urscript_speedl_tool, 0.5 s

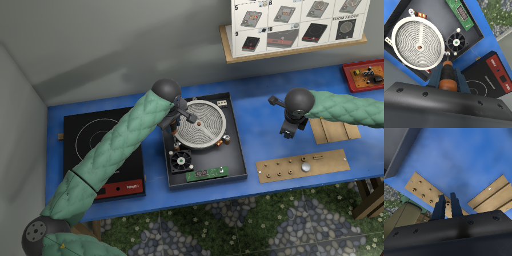R 276 1297 647, 0 100 0, 45 0 89, 14. L -121 1214 639, 0 100 0, -71 0 -70, 29. Base. Camera 1415, -4 89 46, 100 5 0

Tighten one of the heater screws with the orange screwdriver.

speedl(in_tool([0.000, 0.000, 0.000, 0.00, 0.00, 0.00]), a=5) # right
rq_move(223) # right
speedl(in_tool([-0.002, -0.001, 0.000, 0.00, 0.00, 1.06]), a=5) # left
rq_move(255) # left
set_base([0.000, 0.000, 0.000])
